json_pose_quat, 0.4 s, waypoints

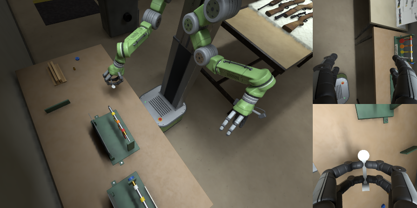R 508 -69 98, 40 -5 -92, 88 -25 40, 2, tips 19 -10 129, 18 8 129, -18 10 129, -18 -9 129. L 217 589 261, 43 27 -86, 90 -13 41, 126, tips 18 74 147, 18 -74 147, -18 -74 147, -18 74 147. Base. Camera 758 541 948, -40 -33 -86, -78 62 12
{"right": {"position": [0.508, -0.069, 0.098], "rotation": [0.143, 0.777, 0.596, 0.147], "gripper": 0.002, "thumb": [0.019, -0.010, 0.129], "index": [0.018, 0.008, 0.129], "middle": [-0.018, 0.010, 0.129], "ring": [-0.018, -0.009, 0.129]}, "left": {"position": [0.217, 0.589, 0.261], "rotation": [0.050, 0.705, 0.658, 0.260], "gripper": 0.126, "thumb": [0.018, 0.074, 0.147], "index": [0.018, -0.074, 0.147], "middle": [-0.018, -0.074, 0.147], "ring": [-0.018, 0.074, 0.147]}, "base": [0.000, 0.000, 0.000]}

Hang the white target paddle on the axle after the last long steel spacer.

{"right": {"position": [0.529, -0.037, 0.105], "rotation": [0.221, 0.625, 0.733, 0.151], "gripper": 0.000, "thumb": [0.019, -0.003, 0.125], "index": [0.018, -0.003, 0.122], "middle": [-0.018, -0.003, 0.122], "ring": [-0.018, 0.004, 0.122]}, "left": {"position": [0.218, 0.588, 0.261], "rotation": [0.049, 0.707, 0.656, 0.261]}}
